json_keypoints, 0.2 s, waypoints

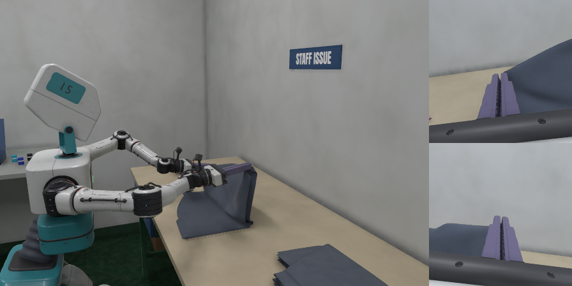R 746 -166 1046, 99 3 14, 3 -100 0, 3. L 726 210 944, 99 3 -12, 3 -100 0, 4. Base. Camera 187 -1430 1441, 31 93 -21, 95 -32 -2
{"right": {"points": [627.1, -169.8, 1029.0, 745.5, -154.8, 1045.6, 746.2, -177.9, 1045.6]}, "left": {"points": [606.7, 206.1, 959.4, 726.1, 197.5, 944.5, 725.4, 221.7, 944.5]}, "base": [0.0, 0.0, 0.000]}

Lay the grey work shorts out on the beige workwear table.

{"right": {"points": [607.7, -170.7, 1014.9, 726.1, -155.0, 1031.6, 726.8, -179.7, 1031.6]}, "left": {"points": [596.5, 205.2, 950.8, 716.1, 198.7, 938.3, 715.5, 218.7, 938.2]}, "base": [0.3, 0.0, 0.000]}
